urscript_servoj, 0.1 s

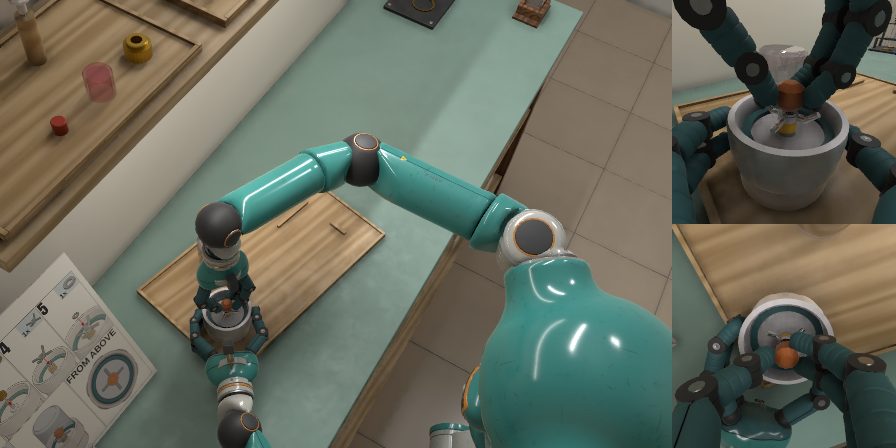R joints 108 55 -61 80 90 -99 -166, 596 -172 94, -2 2 -100, -82 -57 0, 12, tips 0 -15 146, 12 13 148, -12 15 147. L joints 80 31 -53 80 -65 21 -149, 594 -163 52, 24 -96 -16, -97 -24 1, 84, tips 0 53 145, 12 -48 147, -12 -48 147. Torso joints 358. Base. Camera 460 494 1321, -3 -57 -82, -99 -7 9
servoj([1.8828, 0.9676, -1.0730, 1.3965, 1.5716, -1.7246, -2.8997]) # right
rq_move(230) # right
set_thumb([0.000, -0.015, 0.146]) # right
set_index([0.012, 0.013, 0.148]) # right
set_middle([-0.012, 0.015, 0.147]) # right
servoj([1.4040, 0.5392, -0.9302, 1.3912, -1.1374, 0.3701, -2.6010]) # left
rq_move(85) # left
set_thumb([0.000, 0.053, 0.145]) # left
set_index([0.012, -0.048, 0.147]) # left
set_middle([-0.012, -0.048, 0.147]) # left
set_torso([0.358])
set_base([0.000, 0.000, 0.0000])

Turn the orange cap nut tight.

servoj([1.8785, 0.9643, -1.0680, 1.3980, 1.5630, -1.7287, -2.6619]) # right
rq_move(255) # right
set_thumb([0.000, -0.006, 0.142]) # right
set_index([0.012, 0.006, 0.145]) # right
set_middle([-0.012, 0.009, 0.144]) # right
servoj([1.4033, 0.5392, -0.9297, 1.3914, -1.1374, 0.3703, -2.6024]) # left
rq_move(114) # left
set_thumb([0.000, 0.025, 0.143]) # left
set_index([0.012, -0.027, 0.145]) # left
set_middle([-0.012, -0.025, 0.144]) # left
